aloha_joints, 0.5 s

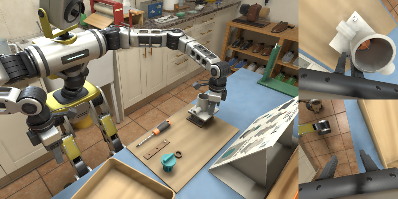R joints 125 61 -123 125 -77 79 -31, 352 -240 960, 0 0 -100, 100 -1 0, 59. L joints 89 50 -97 65 93 -83 44, 538 382 885, 0 0 -100, -47 88 0, 14. Torso joints 380. Base. Camera 881 -318 1494, -59 55 -60, 69 73 -1
[1.554, 0.871, -1.690, 1.139, 1.616, -1.447, 0.760, 0.13, 2.183, 1.058, -2.147, 2.186, -1.347, 1.382, -0.539, 0.54, 0.380, 0.000, 0.000, 0.000]

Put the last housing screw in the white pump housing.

[1.682, 0.878, -1.667, 1.159, 1.639, -1.589, 0.768, 0.13, 2.182, 1.058, -2.149, 2.187, -1.350, 1.380, -0.539, 0.54, 0.381, 0.000, 0.000, 0.000]
